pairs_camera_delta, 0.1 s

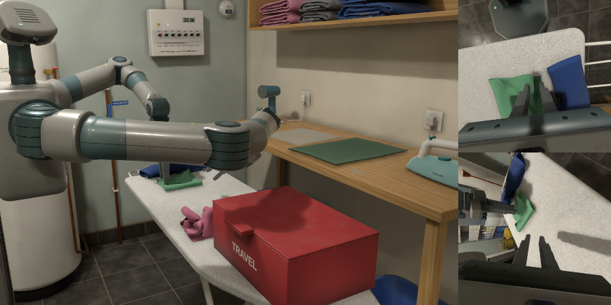R -50 66 1342, -62 61 50, 64 76 -13, 24. L -238 93 1522, 7 98 18, -45 -13 88, 25. Base. Camera 1369, -2 -97 -25

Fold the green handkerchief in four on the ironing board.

R: position x=+0 y=+0 z=+0 | L: position x=+1 y=+2 z=+0 rotation rx=-0.6 ry=+0.1 rz=-0.3 grip=-7 | base forward=+0 left=+0 turn_left=+0.0
